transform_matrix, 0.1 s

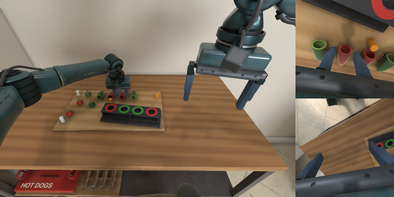R 387 -66 273, 0 0 -100, 0 100 0, 110. L 613 294 39, 24 6 -97, -23 97 1, 44. Base. Camera 111 22 482, 74 19 -65, 25 -97 0
right matrix: -1.000 0.000 0.000 0.387 0.000 1.000 0.000 -0.066 0.000 0.000 -1.000 0.273; gripper: 0.110
left matrix: -0.942 -0.234 0.242 0.613 -0.225 0.972 0.063 0.294 -0.250 0.005 -0.968 0.039; gripper: 0.044
base: 0.000 0.000 0.000

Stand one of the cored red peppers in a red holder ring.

right matrix: -1.000 0.000 0.000 0.387 0.000 1.000 0.001 -0.066 0.000 0.001 -1.000 0.273
left matrix: -0.942 -0.234 0.242 0.613 -0.225 0.972 0.063 0.294 -0.250 0.005 -0.968 0.032
